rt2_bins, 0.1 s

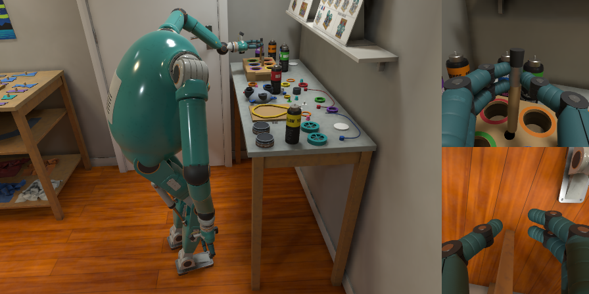R 42 -310 314, -1 -1 -100, -1 100 -1, 30, tips 0 -24 145, 12 23 147, -12 23 147. L 682 472 990, 100 -8 0, -8 -100 -1, 9, tips 0 13 144, 12 -13 146, -12 -13 146. Base. Camera -216 -1256 1435, 29 81 -51, 93 -36 -4

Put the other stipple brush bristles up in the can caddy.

0 128 128 128 128 128 128 196 128 128 128 128 128 128 128 128 128 128 129 126 127 127 128 255 128 128 128 128 128 128 128 128 128 128 128 128
